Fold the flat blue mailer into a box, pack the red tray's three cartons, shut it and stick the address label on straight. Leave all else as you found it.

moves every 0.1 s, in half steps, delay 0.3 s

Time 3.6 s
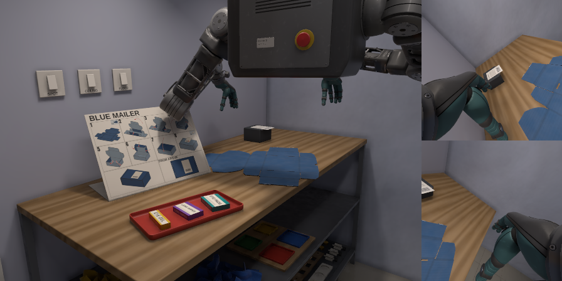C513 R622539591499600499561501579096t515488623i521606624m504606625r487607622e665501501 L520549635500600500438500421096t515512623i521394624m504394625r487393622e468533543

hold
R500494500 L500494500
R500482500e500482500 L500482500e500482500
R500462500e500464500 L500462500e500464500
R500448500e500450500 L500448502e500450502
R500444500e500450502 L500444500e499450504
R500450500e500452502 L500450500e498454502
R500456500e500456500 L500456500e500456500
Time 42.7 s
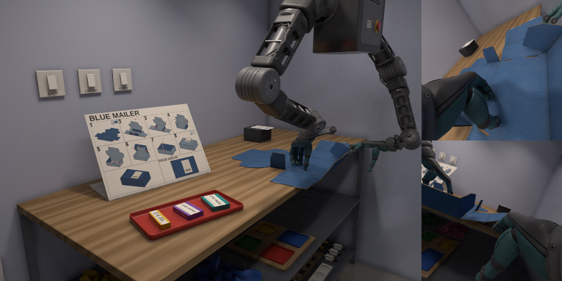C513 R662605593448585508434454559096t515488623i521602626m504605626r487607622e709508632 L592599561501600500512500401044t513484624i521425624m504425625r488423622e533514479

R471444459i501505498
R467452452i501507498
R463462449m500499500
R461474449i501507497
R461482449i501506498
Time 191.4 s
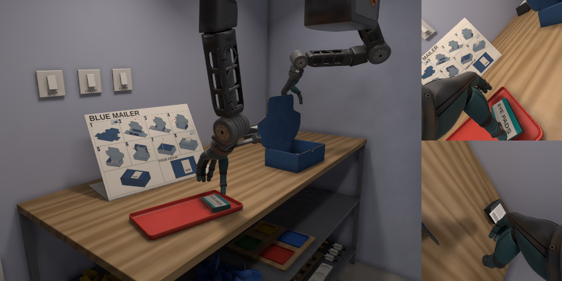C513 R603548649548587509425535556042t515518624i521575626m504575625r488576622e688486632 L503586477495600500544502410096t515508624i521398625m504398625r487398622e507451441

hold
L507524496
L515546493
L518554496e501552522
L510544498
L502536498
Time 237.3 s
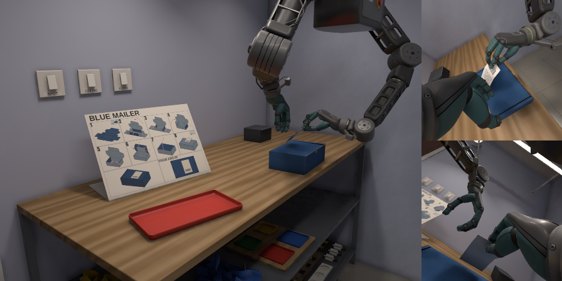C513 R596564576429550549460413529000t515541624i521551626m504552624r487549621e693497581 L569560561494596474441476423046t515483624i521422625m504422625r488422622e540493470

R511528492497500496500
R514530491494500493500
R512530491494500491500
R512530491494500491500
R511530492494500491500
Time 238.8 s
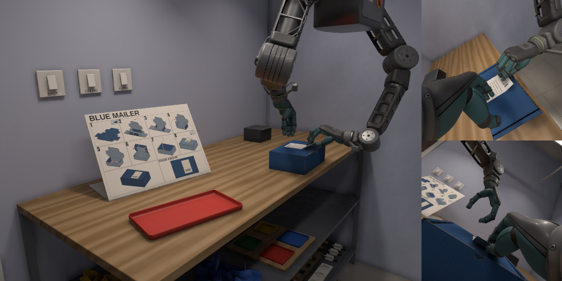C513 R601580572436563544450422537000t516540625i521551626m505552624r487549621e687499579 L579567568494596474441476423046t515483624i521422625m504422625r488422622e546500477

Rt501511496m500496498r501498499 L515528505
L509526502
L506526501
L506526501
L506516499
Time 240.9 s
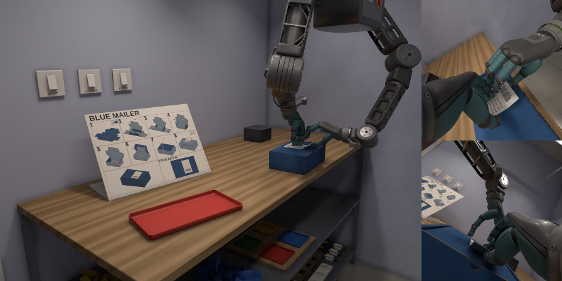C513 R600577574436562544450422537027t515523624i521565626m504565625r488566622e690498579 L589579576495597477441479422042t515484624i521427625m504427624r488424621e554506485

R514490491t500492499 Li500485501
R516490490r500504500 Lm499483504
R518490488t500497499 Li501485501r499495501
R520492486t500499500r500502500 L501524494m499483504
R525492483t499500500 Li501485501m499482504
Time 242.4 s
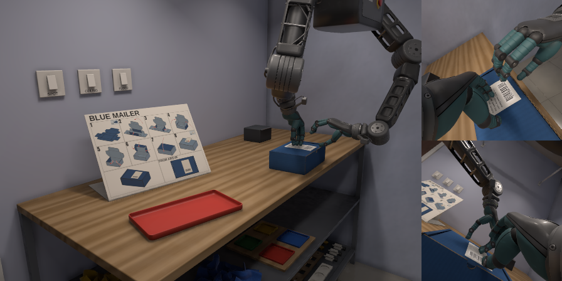C513 R607573568435563544450422537046t515516624i521577625m504577625r488578622e695494577 L589579575495597477441479422045t515484624i521423625m504424625r487420622e554506485

hold
R505500503 Lr500500501
hold
Li501484500m499478503r501501500
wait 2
R522494516497494495500t500503500i500498500r500497500e530490526 L496504499r500501500
R541490530496488489500t500507499i500496499m500498500e558480553 L492488502
R555484540495486485500t500502500i500499500m500499500e572472571 L491492508
R550484536495486487500t500505499i500497500m500498500 L490504510i500508500m499488501
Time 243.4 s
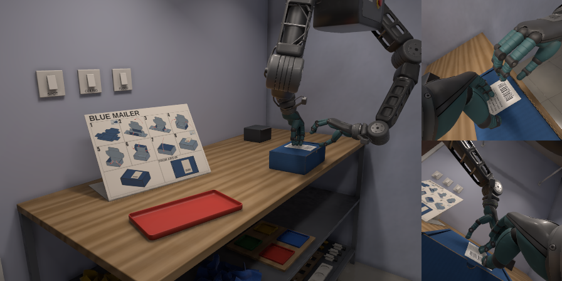C513 R607573568435563544450422537046t515516624i521577625m504577625r488578622e695494577 L589579575495597477441479422046t515484624i521423625m504424625r488421622e554506485

R547484531493486487500t500501500i500499500m500500501 L485516505i499514500m500496501
R550486535493486487500t500506500i500497500m500498500 L485524505m499500501
R549486537493486487500t500497501i500501500m500499500 L486524503i500506500m498503501
R548486535495486487500 L489520496m497504501
R546486533495486487500 L495504487i500501500m497504501
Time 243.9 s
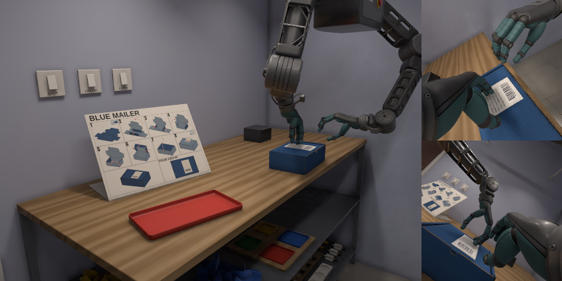C513 R618570576439571534438430535037t515522624i521574625m504575625r488575622e710487591 L587577577495597476440478423057t515484624i521416626m505408627r488422622e552506486

R541486532495488487500e530460567 L504490479m497506501
R527492521e516476550 L521488471m498508500
R512496508499498496500 L537492472m500506499
L542500467m501504498
R500500498 L542502467
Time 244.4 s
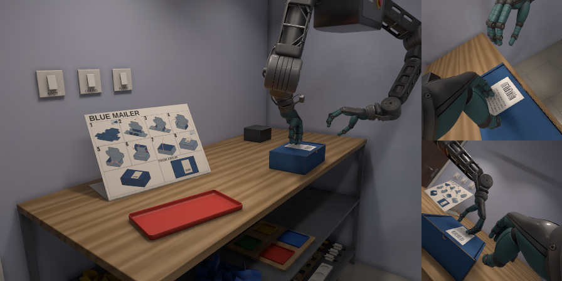C513 R630567584444580523426440530040t515520625i521574625m504574625r488575622e721476606 L587577576495597476440477423050t515484624i521422626m503415627r488422622e552506486

L534506477
L521514485m500501500
L511520492
L507522494
L504516497
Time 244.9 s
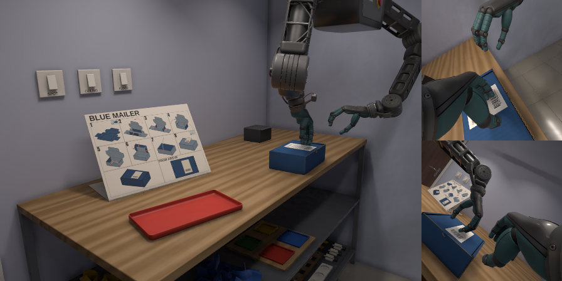C513 R632566585445581522425441529040t515519625i521574625m504574625r488575622e721474609 L596576569494597474441476423047t515484624i521422626m504422625r488422622e557505481

hold
Lm500497501
Lm500496501
hold
Lm500495501r500498500
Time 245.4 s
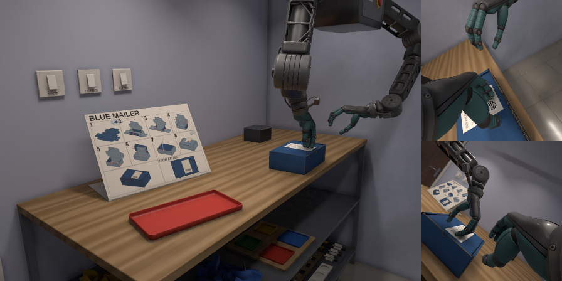C513 R632566585445581522425441529040t515519625i521574625m504574625r488575622e721475609 L598579568494597475441477423045t515484624i521423625m504425625r488423621e558505480

hold
R498500498 Lm501495502
Lm501494502
hold
Li500501500m500493502
hold
Lr499498501
R502488500 L499494496m500492502
R502466500e508486527 L499470496
R499452506e510480549 L493450495500498500500
R495454524500498498500e507482562 L477442488502492502500m500502500r501501499
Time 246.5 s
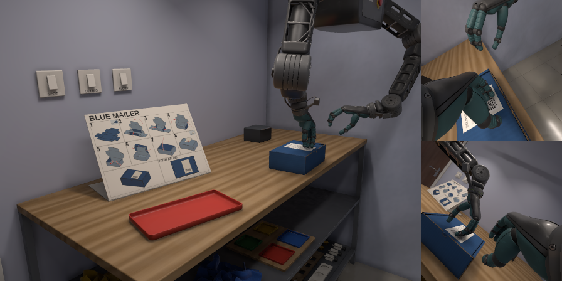C513 R632566585445581522425441529040t515519625i521574625m504574625r488575622e721475609 L598579568494597475441477423045t515484624i521423625m504425625r488422621e558505480

R487472546497496495500e497486576 L455448472505484503500m500505499
R482494569496494493500e488490588 L436454458507476503500m500505499
R478508590498494490500e485488585 L422460451511472502500
R475512597498494488500 L417462446511470502500
R477512595496494489500 L419462445511468504500i500499500
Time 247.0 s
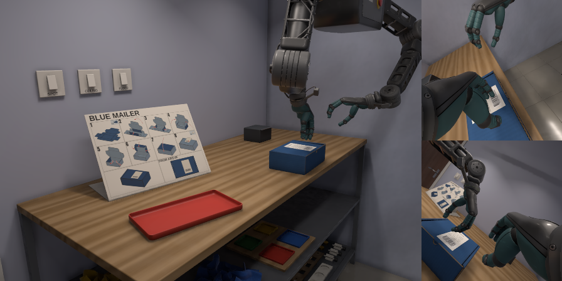C513 R631557589447582520423443529040t515519625i521574625m504574625r488575622e723471620 L594569565495597476445477419047t515484624i521423625m504420626r488422621e555502474

R477512595496492489500 L417462446511468504500
R481510577498494492500 L417462446511468504500
R488504541 L417462446511468504500
R500502508500500498500 L436470458509476502500
L467484478504488501500
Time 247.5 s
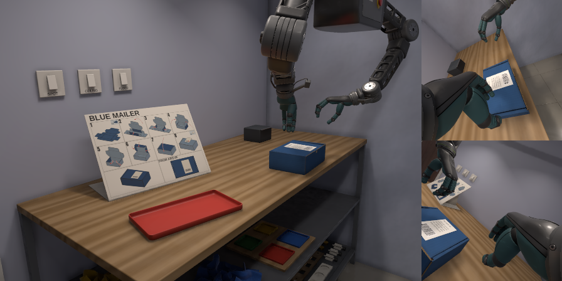C513 R626560612453587514417451526040t515519625i521574625m504574625r488575622e719466639 L574559553498599484469484406047t515484624i521423625m504422626r488422621e545482454

hold
hold
hold
hold
hold
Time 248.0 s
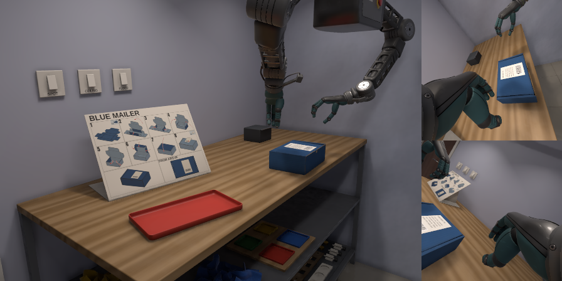C513 R624561617455588513415453525040t515519625i521574625m504574625r488575622e718465642 L562553545499599490485490402047t515484624i521422625m504422626r488422621e537464447

R500500500
hold
hold
hold
hold
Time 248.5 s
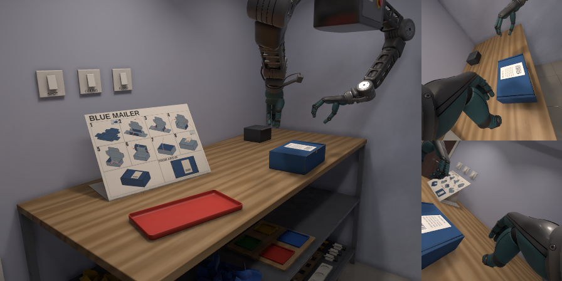C513 R624561617455588513415453525040t515519625i521574625m504574625r488575622e718465642 L562553545499599490485489402047t515484624i521422625m504422626r488422621e537464447

hold
hold
hold
hold
hold
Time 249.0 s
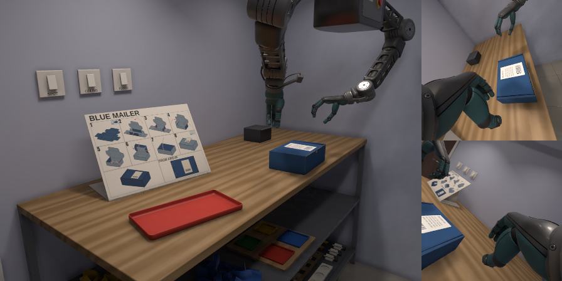C513 R624561617455588513415453525040t515519625i521574625m504574625r488575622e718465642 L562553545499599489485489402047t515484624i521422625m504422626r488422621e537464447

done
